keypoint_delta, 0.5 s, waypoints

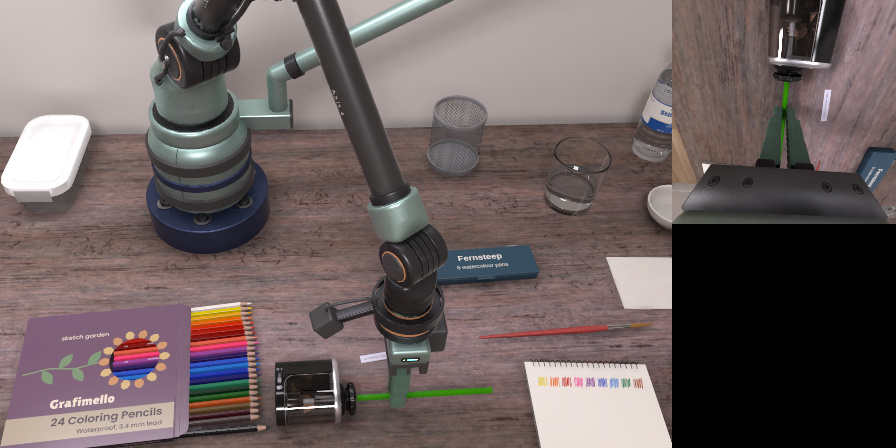R 76 692 399, 1 100 -1, -6 1 100, 6. Camera 726, 1 72 69, 100 -1 0

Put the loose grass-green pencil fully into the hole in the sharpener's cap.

R478500499501501507501500494
